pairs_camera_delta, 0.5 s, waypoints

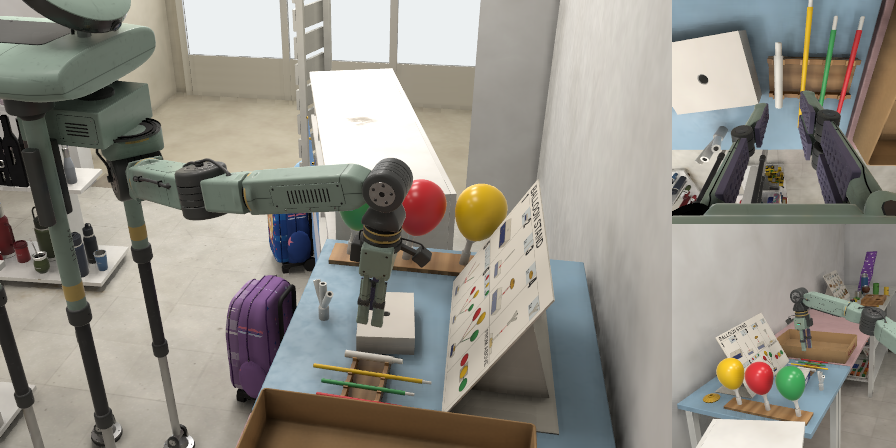R 64 148 1249, -7 85 52, -23 49 -84, 32. Base. Camera 877, -2 -87 -48

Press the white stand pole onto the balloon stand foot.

position x=+4 y=+3 z=-3 rotation rx=-1.1 ry=+0.7 rz=+0.0
